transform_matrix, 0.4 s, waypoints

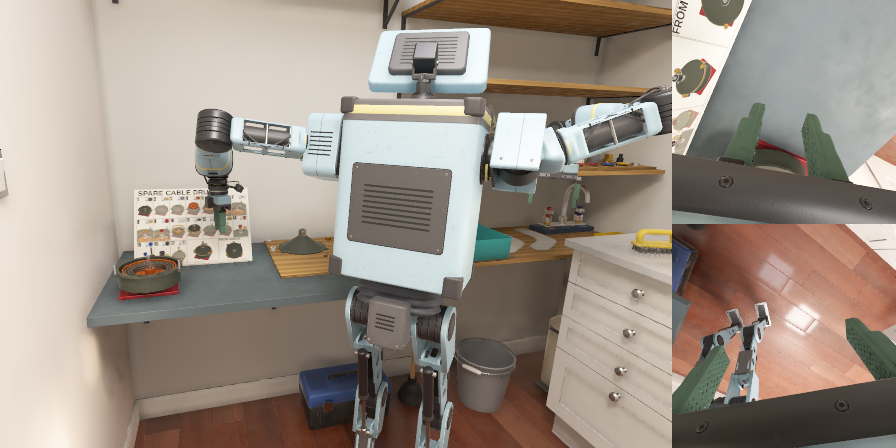R 326 -348 1117, 0 0 -100, 0 -100 0, 110. L -9 679 966, -1 0 -100, -50 -86 1, 37. Base. Camera -1114 -288 1359, 88 41 -25, 43 -90 3
right matrix: 1.000 0.000 -0.001 0.326 0.000 -1.000 -0.001 -0.348 -0.001 0.001 -1.000 1.117; gripper: 0.110
left matrix: 0.865 -0.502 -0.009 -0.009 -0.502 -0.865 -0.001 0.679 -0.007 0.005 -1.000 0.966; gripper: 0.037
base: 0.000 0.000 0.000

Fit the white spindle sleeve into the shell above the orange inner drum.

left matrix: 0.876 -0.483 -0.009 0.134 -0.483 -0.876 -0.004 0.629 -0.006 0.007 -1.000 0.951
